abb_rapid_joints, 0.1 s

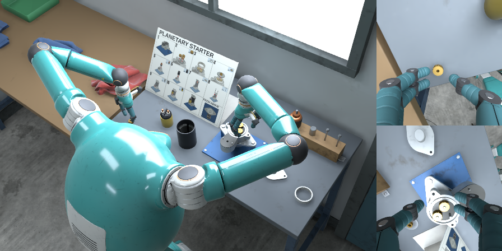R joints 91 56 -71 102 92 -89 -89, 466 -143 150, -1 0 -100, -91 43 1, 51, tips 0 -35 146, 12 34 147, -12 33 147. L joints 71 98 -83 135 -101 63 -53, 302 347 51, 0 1 -100, -33 -94 -1, 32, tips 0 25 146, 12 -24 146, -12 -24 146. Torso joints 468. Base. Camera -416 -704 1465, 45 44 -78, 63 -77 -8
T_ROB_R: MoveAbsJ [91.2,55.8,-70.5,102.4,92.0,-89.1,-88.7], vmax, fine, tool0;
T_ROB_R: g_MoveTo 51.1;
T_ROB_R: Set_thumb [0.0,-34.8,145.8];
T_ROB_R: Set_index [11.5,34.1,147.1];
T_ROB_R: Set_middle [-11.5,32.8,146.9];
T_ROB_L: MoveAbsJ [70.7,98.1,-82.6,134.6,-101.1,63.3,-52.9], vmax, fine, tool0;
T_ROB_L: g_MoveTo 31.8;
T_ROB_L: Set_thumb [0.0,25.3,145.6];
T_ROB_L: Set_index [11.5,-23.5,146.5];
T_ROB_L: Set_middle [-11.5,-23.5,146.5];
Set_torso [467.7];
Set_base [0.0,0.0,0.0];

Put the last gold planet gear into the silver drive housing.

T_ROB_R: MoveAbsJ [88.5,63.7,-71.0,105.9,92.5,-87.0,-93.4], vmax, fine, tool0;
T_ROB_R: g_MoveTo 77.6;
T_ROB_R: Set_thumb [0.0,-47.7,145.6];
T_ROB_R: Set_index [11.5,46.9,147.1];
T_ROB_R: Set_middle [-11.5,47.2,146.7];
T_ROB_L: MoveAbsJ [70.3,98.0,-82.8,134.2,-101.1,63.0,-59.0], vmax, fine, tool0;
T_ROB_L: Set_thumb [0.0,25.5,146.2];
T_ROB_L: Set_index [11.5,-23.5,147.0];
T_ROB_L: Set_middle [-11.5,-23.5,147.0];
Set_base [0.0,-0.1,0.0];
